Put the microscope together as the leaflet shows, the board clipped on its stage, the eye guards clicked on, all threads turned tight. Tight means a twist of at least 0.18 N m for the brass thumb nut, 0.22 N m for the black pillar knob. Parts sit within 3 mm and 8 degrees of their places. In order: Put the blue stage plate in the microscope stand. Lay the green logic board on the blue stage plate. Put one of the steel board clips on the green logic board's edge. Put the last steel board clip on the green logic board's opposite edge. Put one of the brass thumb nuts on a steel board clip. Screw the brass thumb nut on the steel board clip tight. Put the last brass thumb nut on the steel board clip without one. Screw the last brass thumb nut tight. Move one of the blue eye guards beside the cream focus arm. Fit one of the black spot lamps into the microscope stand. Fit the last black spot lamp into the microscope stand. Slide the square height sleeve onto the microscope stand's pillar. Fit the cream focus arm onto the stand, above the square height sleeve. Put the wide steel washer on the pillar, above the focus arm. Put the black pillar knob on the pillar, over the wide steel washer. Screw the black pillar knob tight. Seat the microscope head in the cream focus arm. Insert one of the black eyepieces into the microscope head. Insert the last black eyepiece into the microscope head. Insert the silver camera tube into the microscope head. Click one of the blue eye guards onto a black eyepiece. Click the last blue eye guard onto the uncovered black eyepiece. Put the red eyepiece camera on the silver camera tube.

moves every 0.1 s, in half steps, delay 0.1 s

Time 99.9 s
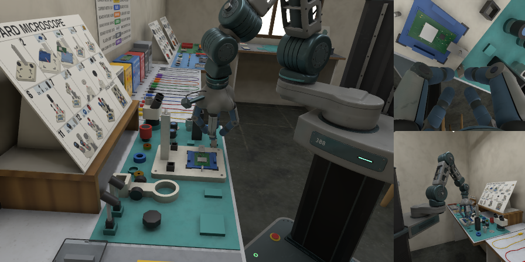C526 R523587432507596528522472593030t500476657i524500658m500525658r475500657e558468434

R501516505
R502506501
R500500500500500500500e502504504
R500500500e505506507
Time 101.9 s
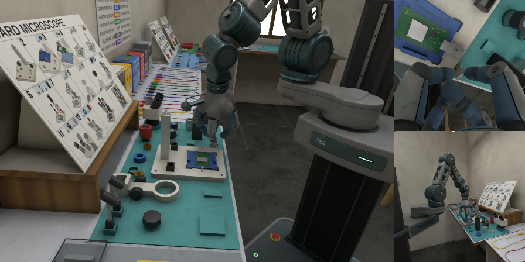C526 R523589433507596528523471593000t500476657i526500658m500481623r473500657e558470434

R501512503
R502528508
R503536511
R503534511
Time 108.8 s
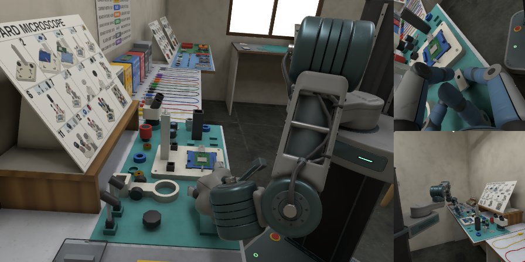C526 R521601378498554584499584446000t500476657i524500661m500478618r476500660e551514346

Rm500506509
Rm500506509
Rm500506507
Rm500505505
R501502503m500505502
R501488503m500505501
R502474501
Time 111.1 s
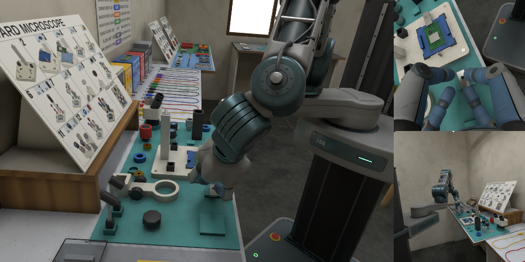C526 R521593379498585553535551421027t500477657i523500657m500523657r477500657e551482378

R498496508464478486500
R499496509464476486500
R499498509463476488500
R499498509464476490500
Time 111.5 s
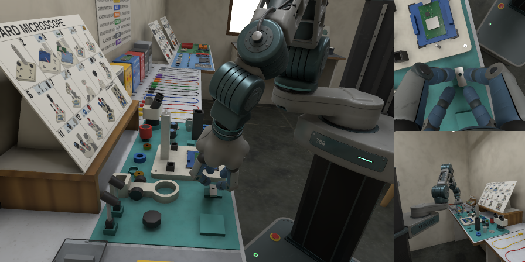C526 R521592380499596529553525419027t500477657i523500657m500523657r477500657e551474396

R498498511465474493500
R498500511464474495500
R498500511465476496500
R498508511479484497500
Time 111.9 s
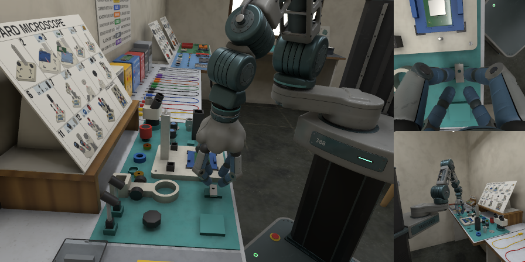C526 R521592382499600503568503427027t500477657i523500657m500523657r477500657e552471411

R499516506
R499516502498500499500
R499506502
hold
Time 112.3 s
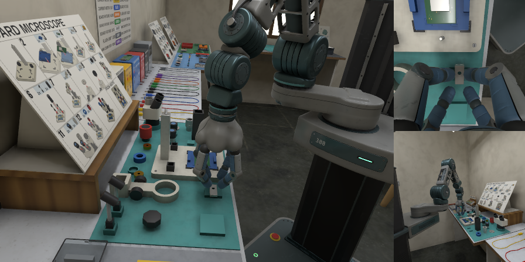C526 R521595382500600500570500429027t500477657i523500657m500523657r477500657e551471412

hold
R501512498502500504500
R503522499504500509500
R503526499504500509500
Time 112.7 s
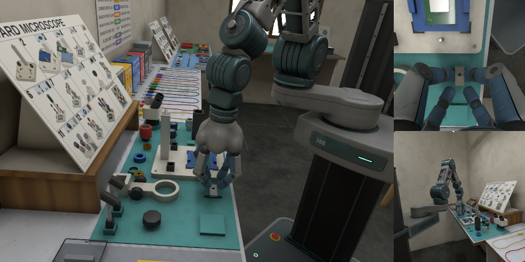C526 R521598382496600501570504429027t500477657i523500657m500523657r477500657e551472410

R501522498
R500514500
hold
hold
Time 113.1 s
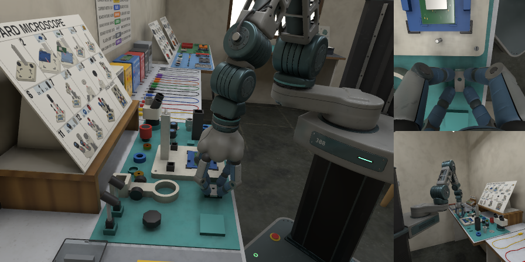C526 R521600382495600502570505429027t500477657i523500657m500523657r477500657e550473408

R500500500
hold
R498500499499500495500
R498500499496500491500
R497500501496500491500
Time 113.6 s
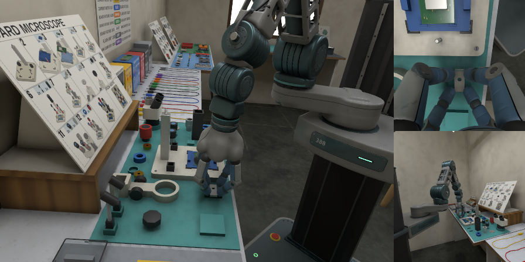C526 R521600382498600501570502429027t500477657i523500657m500523657r477500657e549474409

hold
R500500500500500500500
hold
Rt500505500i495500500m500496500r504500500
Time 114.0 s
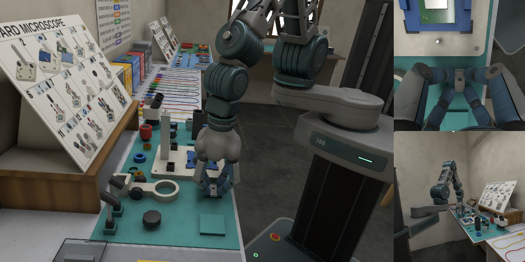C526 R521601382500600500570500429027t500477657i523500657m500523657r477500657e548474409

hold
Rt500505500i495500500m500495500r504500500
Rt500505500i494500500m500495500r504500500
Rt500505500i494500500m500495500r504500500
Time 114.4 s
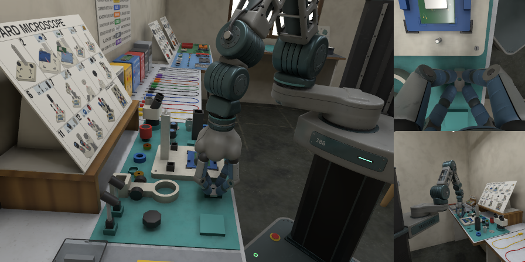C526 R521600382500600500570500429017t500482658i519500658m500518658r481500657e548474409

Rt500503500i494500499m500495500r505500500
Rt500503499i496500498m500497499r502500499
Rt500506497i491500496m500493496r506500497
R500502500t500507496i490500494m500491495r508500495
R499492502500502500500i490500495r508500496
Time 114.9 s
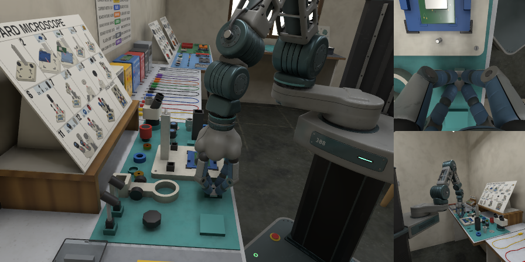C526 R521600382500600500570500429016t500483658i518500659m500518658r482500658e548474409

R499480506500508500500
R497478510500534500500
R495484513500562500500
R494490515500576500500
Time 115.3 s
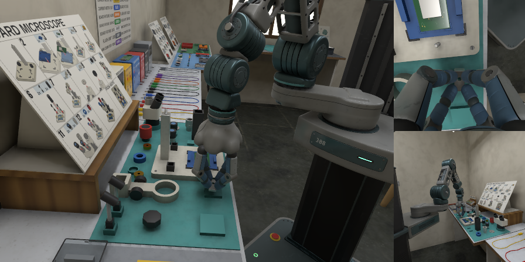C526 R520596384500600500551500414016t500483658i518500658m500518658r482500658e550472412

R495492516500582500500e504496516
R495492516500584500500
R493492517500584500500
R494494515500584500500
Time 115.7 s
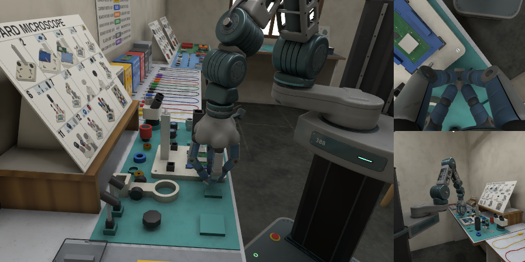C526 R518594388500600500484500401016t500483658i518500658m500518658r482500658e551470415

R495494516500586500500
R495494516500586500500
R494496515500584500500
R494496515500584500500
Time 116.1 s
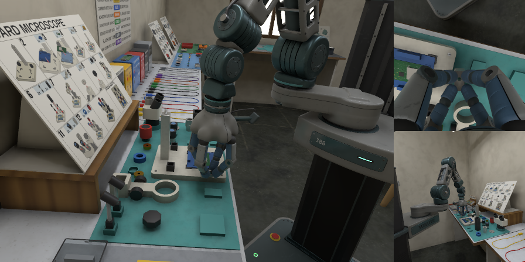C526 R518594391500600500435500424016t500483658i518500658m500518658r482500658e551469416

R494496515500584500500
R495494516500584500500
R494496518500586500500
R494496518500586500500
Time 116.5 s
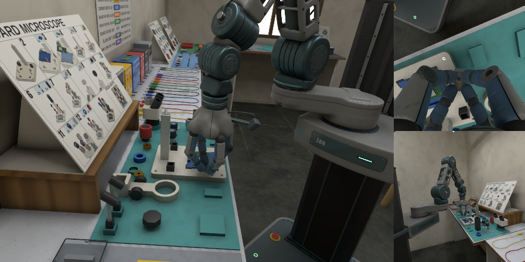C526 R516593394500600500403500477016t500483658i518500658m500518658r482500658e551468417

R494496515500584500500
R495494516500584500500e503498511
R494494518500584500500
R493494519500576500500
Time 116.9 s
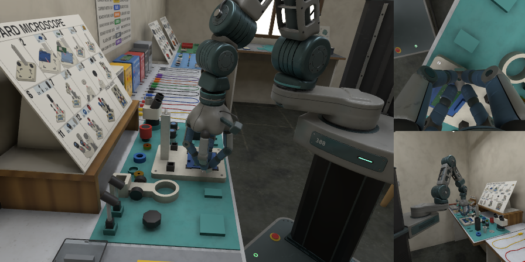C526 R515591399500600500411500545016t500483658i518500658m500518658r482500658e551467419

R494496515500566500500
R496502511500546500500
R496506511500526500500
hold
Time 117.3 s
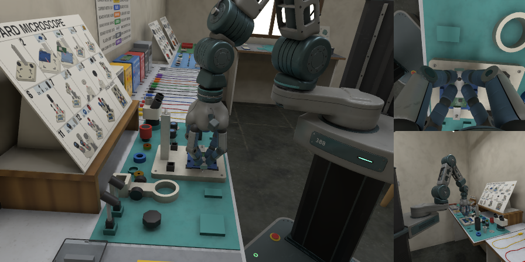C526 R514592401500600500427500569016t500483658i518500658m500518658r482500658e550467419

hold
R502500501501500503500
hold
R500500500500500500500
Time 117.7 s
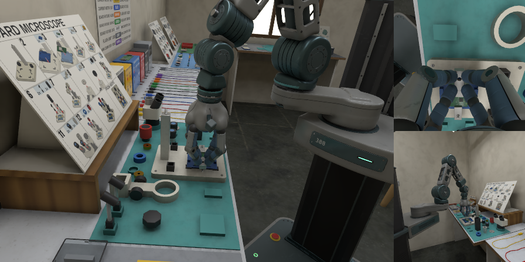C526 R514592401499600500428499569016t500483658i518500658m500518658r482500658e551467419

hold
hold
R502502501
R502506501501500498500
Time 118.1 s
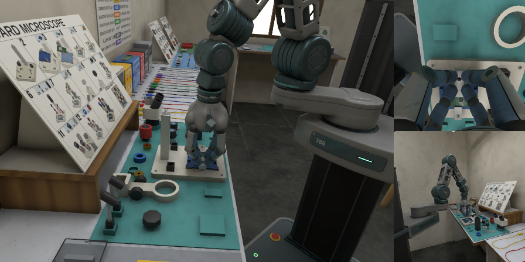C526 R514592401500600500428499569016t500483658i518500658m500518658r482500658e550467419

R500508500
R498508499
R501508498
R500506500
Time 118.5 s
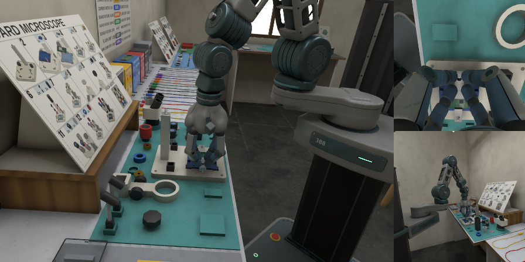C526 R514594401500600501428500569016t500483658i518500658m500518658r482500658e549468418

R500504500
hold
hold
hold
R500510500
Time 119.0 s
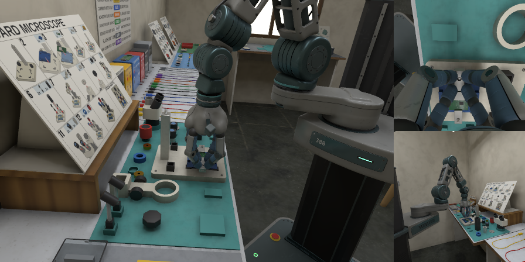C526 R514595401500600501428500569016t500483658i518500658m500518658r482500658e548468418

R502518501
R500514500
R500504500
hold
